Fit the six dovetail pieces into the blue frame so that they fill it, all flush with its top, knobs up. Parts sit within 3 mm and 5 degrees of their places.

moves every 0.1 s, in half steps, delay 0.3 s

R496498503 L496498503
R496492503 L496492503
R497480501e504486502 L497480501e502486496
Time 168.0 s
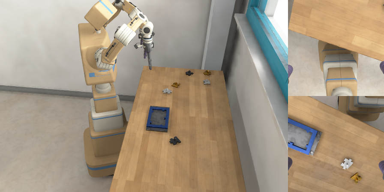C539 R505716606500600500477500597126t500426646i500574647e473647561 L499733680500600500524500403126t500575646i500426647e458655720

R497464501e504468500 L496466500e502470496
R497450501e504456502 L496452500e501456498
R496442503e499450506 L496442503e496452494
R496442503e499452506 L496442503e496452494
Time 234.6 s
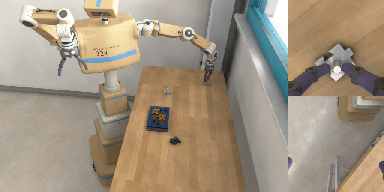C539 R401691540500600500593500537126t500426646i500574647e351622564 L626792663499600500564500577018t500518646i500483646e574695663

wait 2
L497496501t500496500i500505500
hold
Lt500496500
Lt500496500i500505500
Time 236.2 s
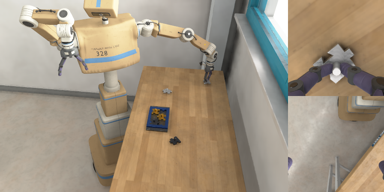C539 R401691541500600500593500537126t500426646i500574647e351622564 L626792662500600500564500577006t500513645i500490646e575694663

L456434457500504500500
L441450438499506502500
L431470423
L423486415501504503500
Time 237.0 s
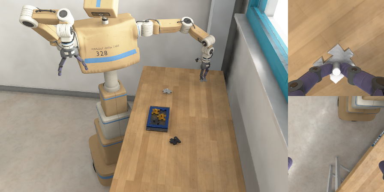C539 R401691540500600500593500537126t500426646i500574647e352622564 L610776643500600500567499574006t500512645i500490646e574682675

L420496408499504502500
L421498409499504502500
L420496411499506502500
L420496411
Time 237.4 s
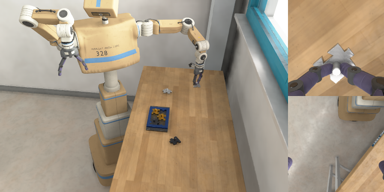C539 R401691541500600500593500537126t500426646i500574647e351622564 L594776624500600500569499573006t500512645i500490646e576681666

L420496411499504502500
L422496412500504500500
L420496411498504499500e482502403
L422496412498504499500e474498406
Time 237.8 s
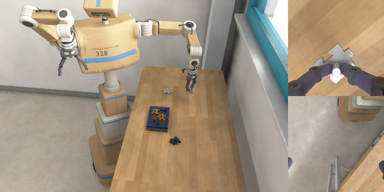C539 R401691540500600500593500537126t500426646i500574647e351622564 L579776605500600500571500571006t500512645i500490646e576682650

L420496411499506502500
L422496412
L420496411499504502500
L422496412498504499500
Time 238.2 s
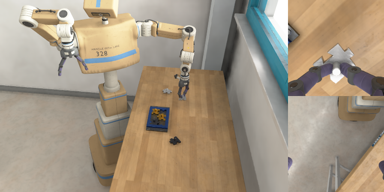C539 R401691540500600500593500537126t500426646i500574647e351622565 L563776586500600500573500568006t500512645i500490646e571682631

L420496411498504499500
L422496412498504499500
L425496416498504499500
L430500420498506499500
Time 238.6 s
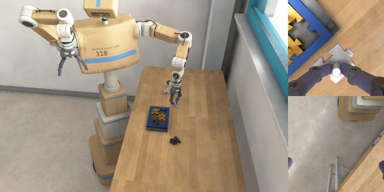C539 R401691540500600500593500537126t500426646i500574647e351622565 L548776567500600500575500566006t500512645i500490646e560684611

L441506434
L455518450498504499500
L469530467
L484538483498502499500
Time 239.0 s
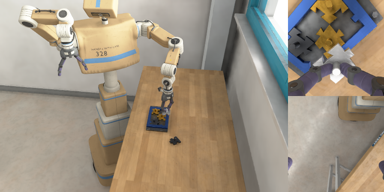C539 R401691540500600500593500537126t500426646i500574647e351622565 L533777550500600500577500563006t500512645i500490646e542686596

L494538495
L501526503
L500514504
hold
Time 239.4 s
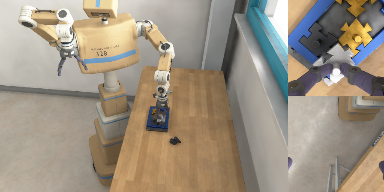C539 R401691540500600500593500537126t500426646i500574647e351622565 L527783543500600500578500562006t500512645i500490646e532691592

hold
hold
hold
hold
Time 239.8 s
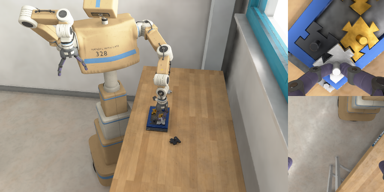C539 R401691540500600500593500537126t500426646i500574647e351622565 L527787543500600500578500562006t500512645i500490646e532693592

L504498506
L505498509
hold
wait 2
L498500504500502500500
